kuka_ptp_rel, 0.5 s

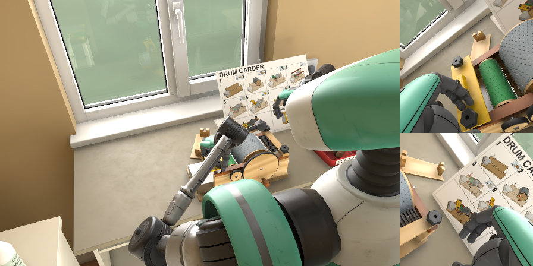R joints 74 53 -68 87 75 -59 6, 597 -236 1013, -1 0 -100, 90 44 -1, 36, tips 15 22 125, 24 72 125, 6 73 125, -10 40 66, -21 39 60. L joints 43 26 -47 116 17 -103 57, 476 74 991, 0 1 -100, -99 -13 0, 36, tips 15 -21 124, 24 -72 125, 6 -72 125, -10 -40 66, -21 -39 60. Torso joints 320. Base. Camera -215 331 1655, 77 -22 -59, -31 -95 -5

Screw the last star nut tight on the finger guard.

R: GRIP(36.0)
L: PTP_REL {A1 -0.25, A2 0.37, A3 0.18, A4 0.38, A5 0.10, A6 0.03, A7 -0.05}
L: GRIP(8.3)
L: SET_thumb({thumb_x 0.1, thumb_y -8.1, thumb_z 0.0})
L: SET_index({index_x 0.0, index_y 8.8, index_z 0.1})
L: SET_middle({middle_x -0.1, middle_y 9.5, middle_z 0.0})
